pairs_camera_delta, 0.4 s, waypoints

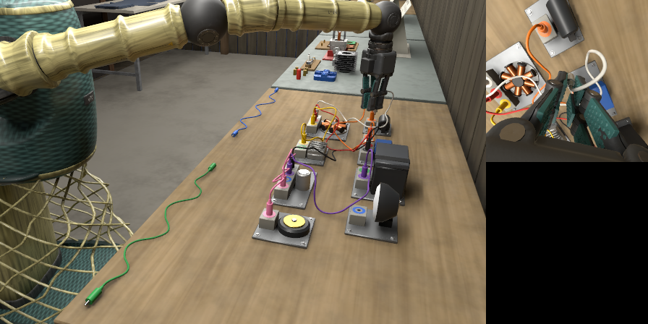R 370 -169 1220, 0 90 44, 47 39 -80, 12. Base. Camera 501, 0 -90 -44

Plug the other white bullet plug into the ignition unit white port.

position x=-18 y=+4 z=-48 rotation rx=+0.1 ry=+8.0 rz=+3.9 grip=-12 | base forward=+0 left=+0 turn_left=+0.0
